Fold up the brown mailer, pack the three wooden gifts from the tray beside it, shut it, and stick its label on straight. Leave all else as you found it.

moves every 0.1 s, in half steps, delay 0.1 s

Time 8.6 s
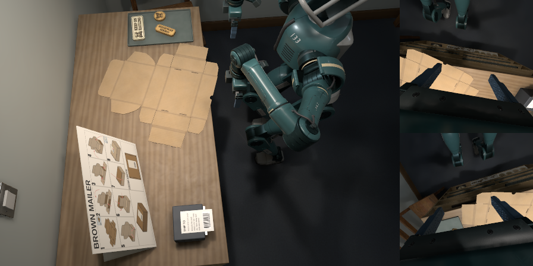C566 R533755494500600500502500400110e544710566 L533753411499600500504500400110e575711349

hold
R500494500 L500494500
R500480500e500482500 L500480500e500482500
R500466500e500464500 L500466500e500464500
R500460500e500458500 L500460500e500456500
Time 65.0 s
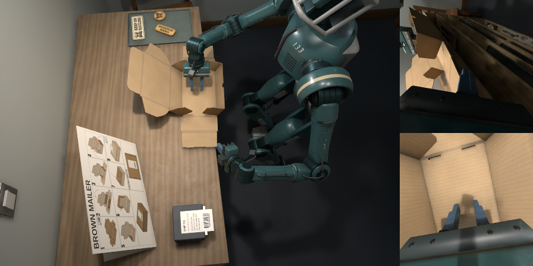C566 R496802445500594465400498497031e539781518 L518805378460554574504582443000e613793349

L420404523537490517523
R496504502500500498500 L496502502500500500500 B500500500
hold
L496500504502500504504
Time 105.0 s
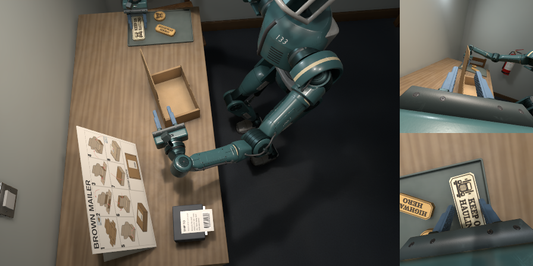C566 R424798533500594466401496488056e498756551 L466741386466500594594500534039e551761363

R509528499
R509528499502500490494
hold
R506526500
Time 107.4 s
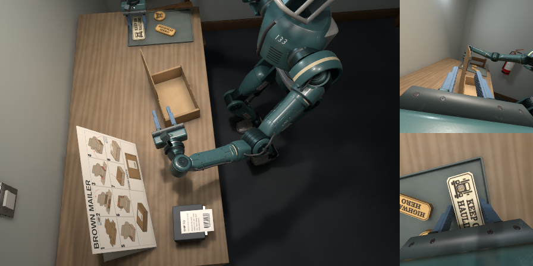C566 R423799533504594467401500488058e496754548 L466741386466500594594500534039e551761363

hold
R500502500500500500492
hold
hold
R506460489499498502500
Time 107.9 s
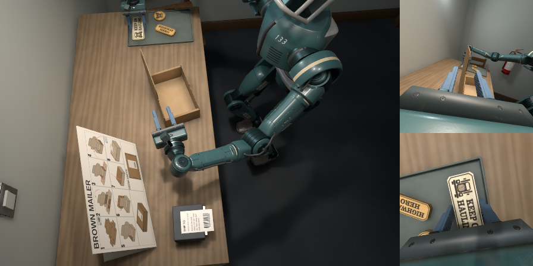C566 R423799533504594467401500488057e496754548 L466741386466500594594500534039e551761363

R514422478498496506500e514496533
R528424459496496511500
R542450443495494515500
R551466429492492516500
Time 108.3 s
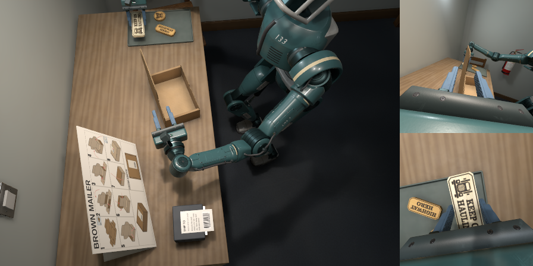C566 R426788528500594466401495486057e499755553 L466741386466500594594500534039e551761363

R556472420492492516500
R560476416495492515500
R561478414496490511500
R561482414497490508500e506516496
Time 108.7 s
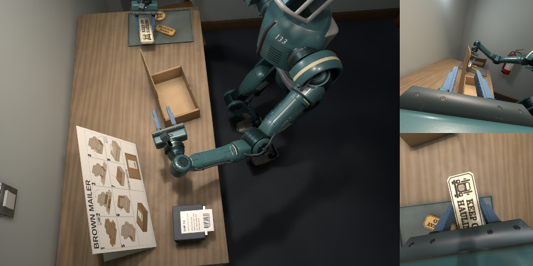C566 R439782511491592462404482480057e506763560 L466741386466500594594500534039e551761363

R562484412498490506500e498512487
R560488411499492504500
R555490412499492502500
R549494405499492502500
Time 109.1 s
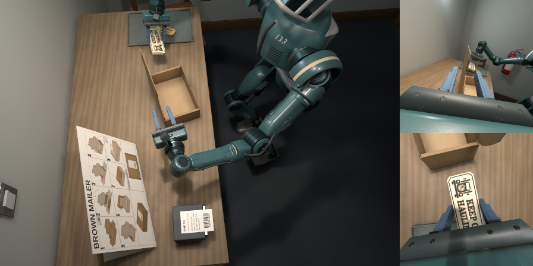C566 R452779492489591461406477474057e506766557 L466741386466500594594500534039e551761363

R542496402
R538500401501496498500
R537500398
R536502400501496496500
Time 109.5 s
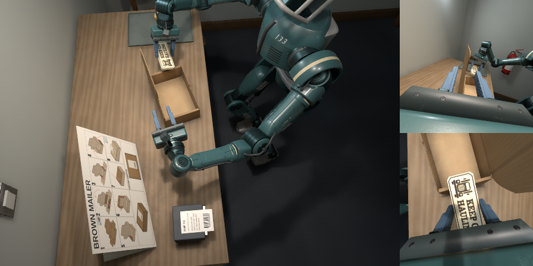C566 R462778470490592461408477469057e502769544 L466741386466500594594500534039e551761363

R537502398502496494500
R537504398502496494500
R536506400503498492500
R525506432
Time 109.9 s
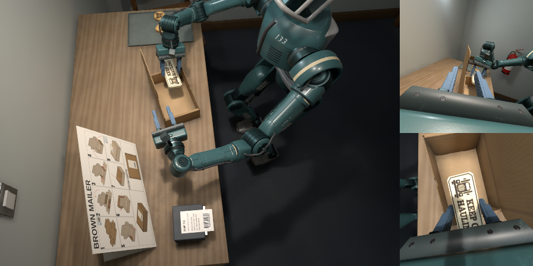C566 R470779448494592462408481467057e498770526 L465741386466500594594500534039e551761363

R510502474
hold
hold
R503540491505498487500
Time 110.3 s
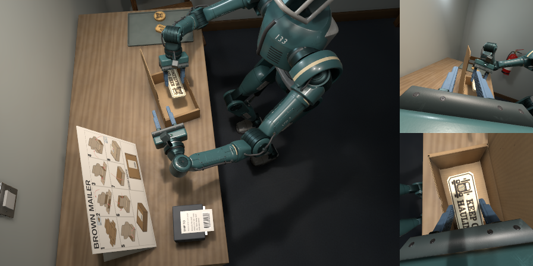C566 R473780439496593463407483467057e497770518 L465741386466500594594500534039e551761363

R508578484508500477500
R509586488507500479500
R503574497505500485500
R499556502503500491500
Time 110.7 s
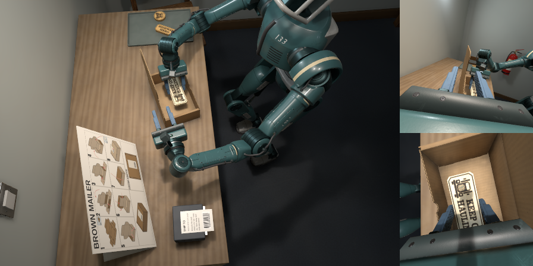C566 R474793437508594467406496466057e500774515 L465741386466500594594499534039e551761363

R499540502501500496510e505508508
R500522500
hold
hold
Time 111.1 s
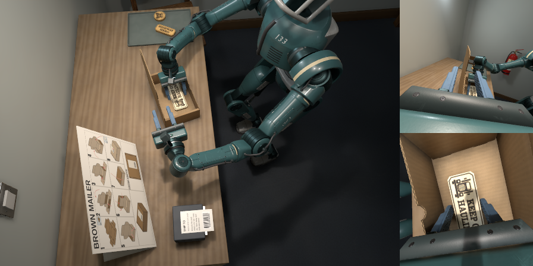C566 R474801437512594468406501465067e501776516 L466741386466500594594500534039e551760363

R499498502
R499462502498500506500
R496420505495500513500
R495404519492502523500
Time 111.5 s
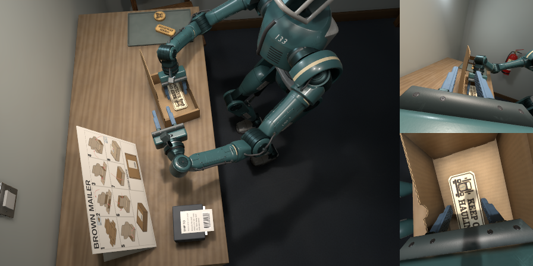C566 R474798437511594468406499465067e501775516 L465741386466500594594499534039e551761363

R490412539490498528497
R479446565494486521500
R469478585500472511500e493480572
R464494593504466506500e493466585
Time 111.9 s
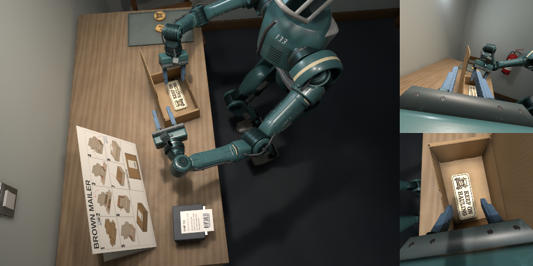C566 R472781445496593462409480462064e498771525 L466741386466500594594500534039e551761363

R462496593504464506496e497464580
R463498595504464506500
R463500595504466506500
R465500596505470504500
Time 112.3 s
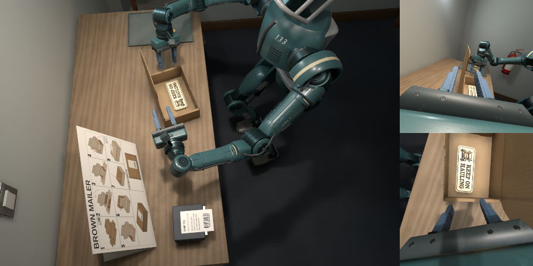C566 R464780466502594465424479439060e498764542 L466741386466500594594500534039e551761363

R471504598506474500500e512464562
R477508598507476498500e514464560
R483508600506476496500e516472550
R489512600507476492500e515470546
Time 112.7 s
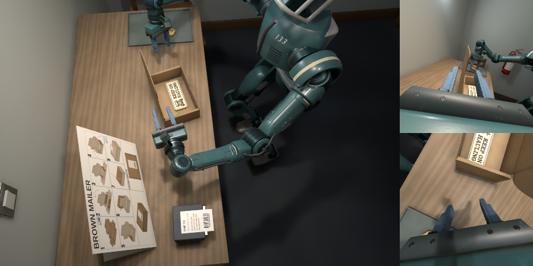C566 R458780488508595470438481424060e500758555 L466741386466500594594500534039e551761363

R492516604510476491500e516466544
R497518601510478489500e515466540
R502520601509480486500e514472533
R505520604510482484500e513472528
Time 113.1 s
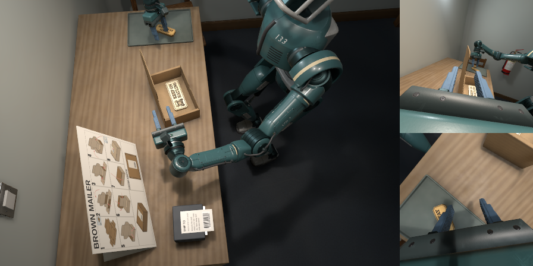C566 R456784510520595478451490413060e504751564 L466741386466500594594500534039e551761363

R506520596512486485500e511478521
R505514557507492492500
R502506518
hold
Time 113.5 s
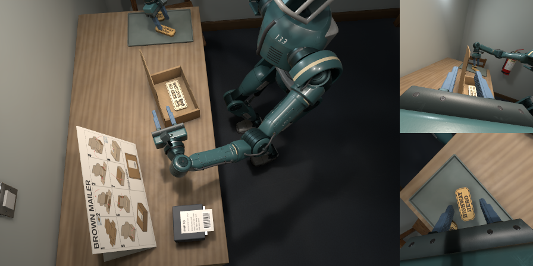C566 R457788529531594486460500408060e507747569 L466741386466500594594500534039e551761363

hold
hold
R500500500
R503516503
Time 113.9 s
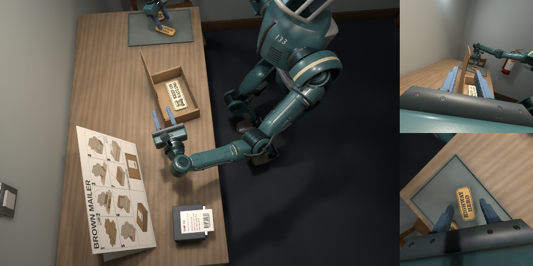C566 R457788529531594487460500408060e507747569 L466741386466500594594500534039e551761363

R508546507
R508560507501502498500
R505550504
R502530501
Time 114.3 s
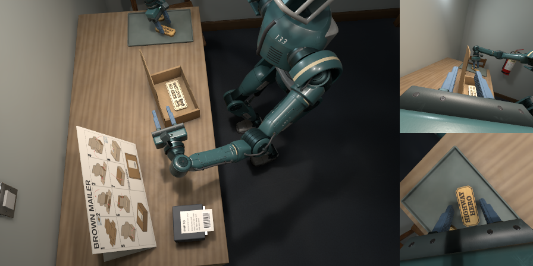C566 R459797530532594487459501409060e508749570 L465741386466500594594500534039e551761363

R500514500
hold
hold
R500498500502500501492
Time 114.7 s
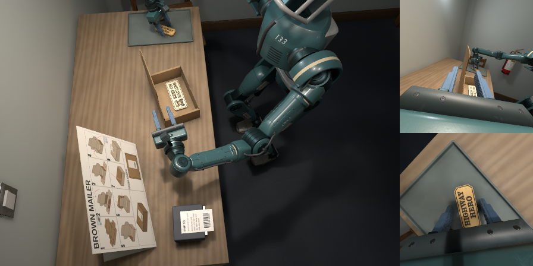C566 R459800530532594486459501409060e508751570 L466741386466500594594500534039e551761363

hold
R500500500500500500494
hold
R500500500500500500492
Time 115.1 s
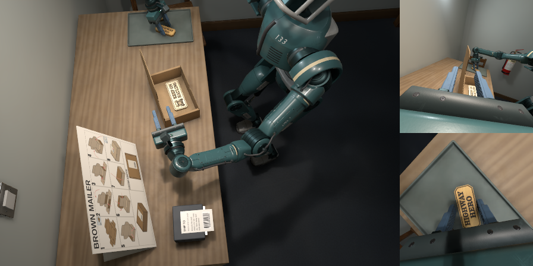C566 R459800530532594487459501409050e508751570 L466741386466500594594500534039e551761363

hold
hold
hold
R500500500500500500492
hold
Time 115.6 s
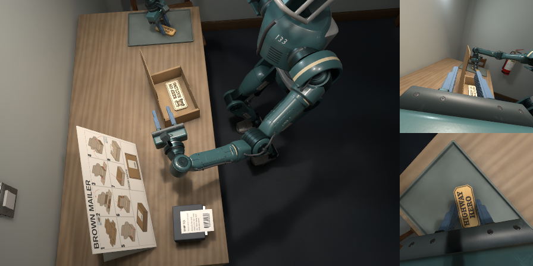C566 R459800530532594487459501409042e508751570 L466741386466500594594500534039e551761363

R500500500500500500492
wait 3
R500456489497504503500
R499418474495510507500
R496424452493520512500
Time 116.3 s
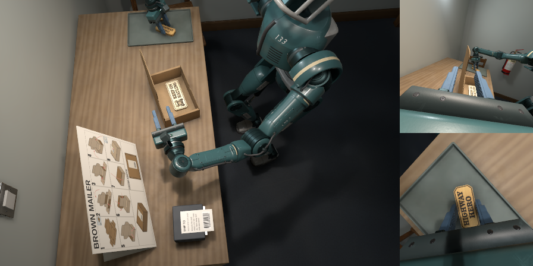C566 R459796529531594486458500409041e509750570 L465741386466500594594499534039e551761363

R495448430492528516500
R497466420490532516500
R497472414488534515500
R497476408489536513500e490502488
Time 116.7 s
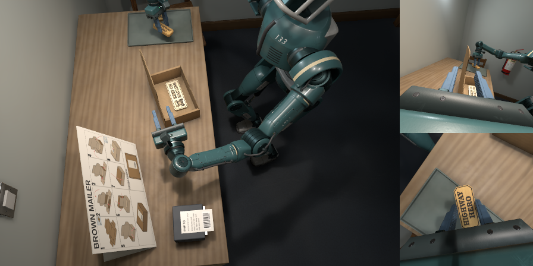C566 R458783516516596477442490419041e508748571 L465741386466500594594500534039e551761363

R495480402488536509500e481504476
R497484397488536504500e476510466
R502488394489534500500e473512458
R511492393492530499500
